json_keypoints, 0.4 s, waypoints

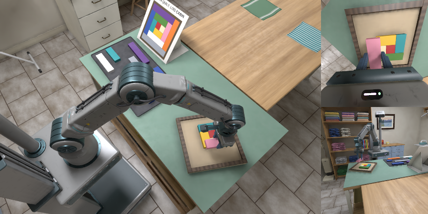R 484 -410 119, 0 0 -100, 60 80 0, 39. Base. Camera 64 -461 973, 38 35 -86, 69 -73 1
{"arm": {"points": [483.3, -410.1, 238.9, 465.9, -433.1, 118.8, 501.4, -386.4, 119.1]}, "base": [0.0, 0.0, 0.000]}

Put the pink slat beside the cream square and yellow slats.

{"arm": {"points": [481.8, -424.2, 196.9, 465.6, -445.5, 76.8, 498.8, -402.0, 77.1]}, "base": [0.1, 0.0, 0.000]}
